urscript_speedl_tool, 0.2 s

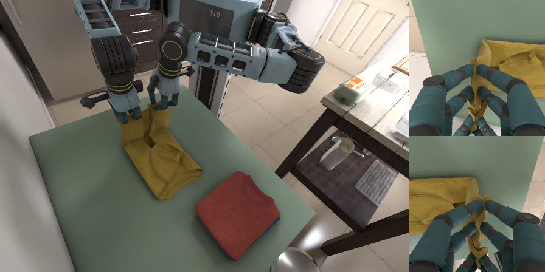R -163 436 417, -8 98 21, -61 -21 76, 1, tips 19 0 130, 19 17 131, -19 11 132, -19 -7 132. L -76 436 487, -19 97 13, 61 22 -76, 0, tips 19 6 130, 19 -10 131, -19 -10 133, -19 7 132. Base. Camera 596, 11 76 64, 99 -14 0

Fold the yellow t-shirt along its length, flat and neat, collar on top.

speedl(in_tool([-0.004, 0.050, 0.011, 0.00, 0.00, 0.00]), a=5) # right
rq_move(255) # right
set_thumb([0.000, 0.000, 0.000]) # right
set_index([0.000, 0.000, 0.000]) # right
set_middle([0.000, 0.000, 0.000]) # right
set_ring([0.000, 0.000, 0.000]) # right
speedl(in_tool([0.005, -0.050, 0.012, 0.00, 0.00, 0.00]), a=5) # left
rq_move(255) # left
set_thumb([0.000, 0.000, 0.000]) # left
set_index([0.000, 0.000, 0.000]) # left
set_middle([0.000, 0.000, 0.000]) # left
set_ring([0.000, 0.000, 0.000]) # left
set_base([0.023, 0.039, 0.01])
